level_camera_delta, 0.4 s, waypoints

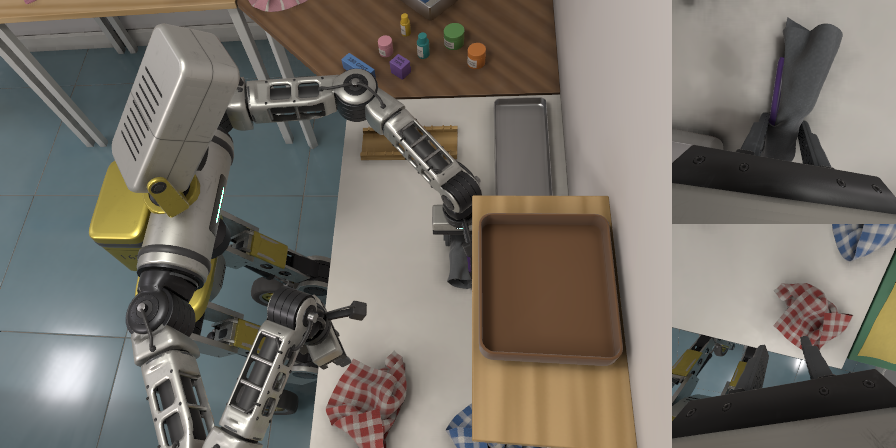R -184 1062 303, 17 98 -2, 39 -9 -92, 46. L 60 1210 570, 0 100 0, -100 0 9, 40. Base. Camera 1222, -15 88 46, 98 17 0

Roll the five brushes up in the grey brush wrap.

R500500500 L500500501500500498478 B500500500
